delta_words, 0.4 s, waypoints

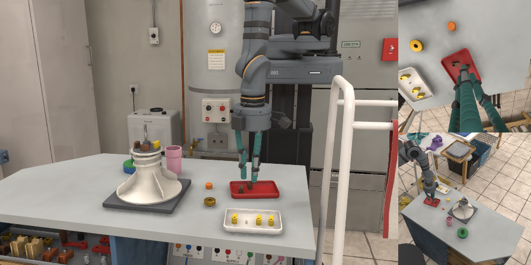R 135 387 909, 0 100 0, -29 0 96, 24. Camera 436, -1 28 96, 100 2 0

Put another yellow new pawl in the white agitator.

R left 2 up 26 near 42 cw 3
